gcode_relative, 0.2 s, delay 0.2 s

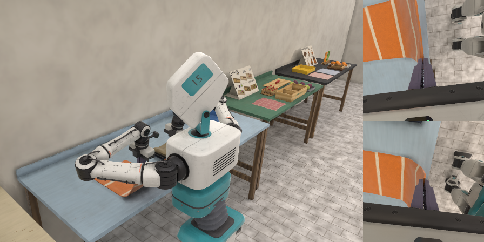R 343 -131 1016, 13 9 -99, -99 -2 -13, 3. L 338 101 1015, 13 -8 -99, -99 -2 -13, 3. Base. Camera -632 986 1880, 58 -71 -41, -77 -64 3

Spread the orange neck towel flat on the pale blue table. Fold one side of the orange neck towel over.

T1 G91 G1 X20.1 Y-0.3 Z-12.1 A-0.1 B1.1 C0.0 S3.5
T2 G91 G1 X19.4 Y0.3 Z-12.7 A0.1 B1.8 C-0.1 S3.7
